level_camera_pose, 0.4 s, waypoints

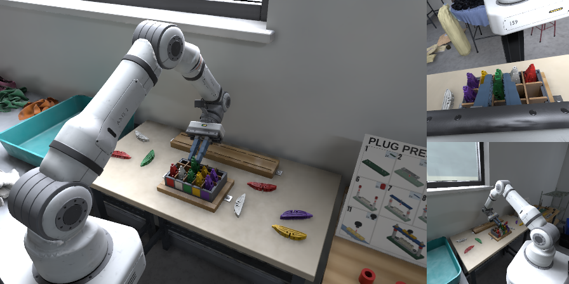R -57 576 749, -32 44 -84, -90 14 41, 16. Base. Camera 688, 0 57 82, 100 0 0
R486644437468544416410514541016 B500500500

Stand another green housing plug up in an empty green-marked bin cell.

R486651438468543416410514541011
